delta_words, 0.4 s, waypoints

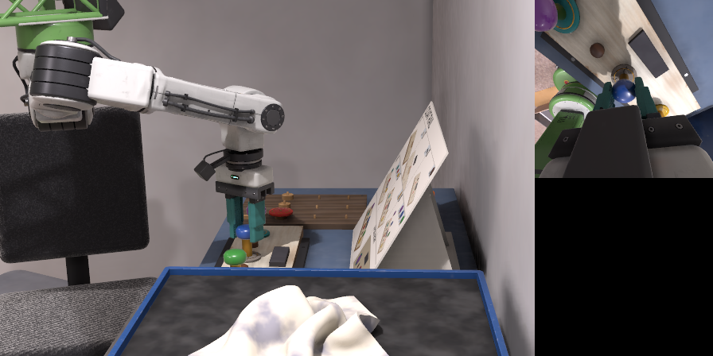R -54 503 1511, 0 100 0, 79 0 -61, 36. Base. Camera 572, -1 26 97, 100 3 0

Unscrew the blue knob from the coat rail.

R up 1 ccw 28 close 35 B500500500
